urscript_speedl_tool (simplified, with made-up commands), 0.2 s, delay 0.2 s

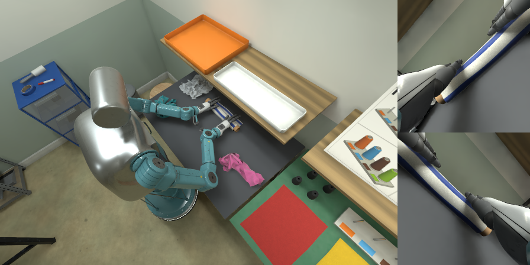R 57 1082 645, 38 88 28, 71 -47 53, 29, tips 56 104 74, 27 143 97, 4 153 102. L -56 1081 798, 38 88 28, -71 47 -53, 29, tips 56 -104 74, 27 -144 97, 4 -153 102. Base. Camera 1073, -11 86 50, 99 13 0

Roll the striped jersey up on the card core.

right: speedl(in_tool([0.001, 0.014, 0.013, 0.00, 0.00, 0.00]), a=5)
right: rq_move(178)
right: set_thumb([0.000, 0.000, 0.000])
right: set_index([0.000, 0.000, 0.000])
right: set_middle([0.000, 0.000, 0.000])
left: speedl(in_tool([-0.003, -0.016, 0.012, 0.00, 0.00, 0.00]), a=5)
left: rq_move(177)
left: set_thumb([0.000, 0.000, 0.000])
left: set_index([0.000, 0.000, 0.000])
left: set_middle([0.000, 0.000, 0.000])
set_base([0.000, 0.000, 0.00])
